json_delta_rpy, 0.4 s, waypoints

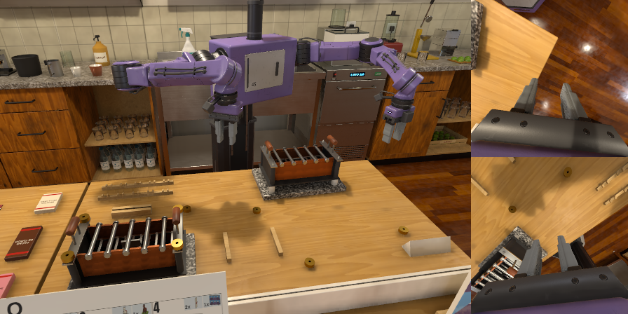R 370 -330 212, 0 0 -100, -81 -59 0, 31. L 571 262 143, -1 0 -100, 13 99 0, 44. Base. Camera 1112 -771 636, -73 47 -49, 54 84 0

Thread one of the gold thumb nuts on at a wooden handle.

{"right": {"position": {"x": 0.0, "y": -0.3, "z": -0.2}, "rotation": {"roll": -0.1, "pitch": 0.0, "yaw": 0.0}}, "left": {"position": {"x": 4.3, "y": 12.6, "z": -62.2}, "rotation": {"roll": -0.1, "pitch": -0.5, "yaw": 0.6}}}
